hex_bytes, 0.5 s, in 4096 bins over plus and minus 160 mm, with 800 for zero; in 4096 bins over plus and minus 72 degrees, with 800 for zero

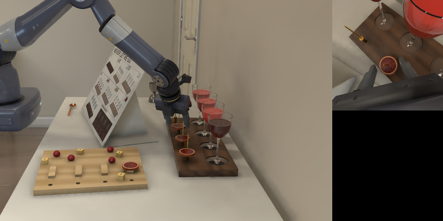R 55 463 1299, 23 87 44, 89 0 -45, 58. Base. Camera 1348, 1 31 95, 100 -3 0

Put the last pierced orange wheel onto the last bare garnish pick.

6DB7A65F995C80159A787800800800
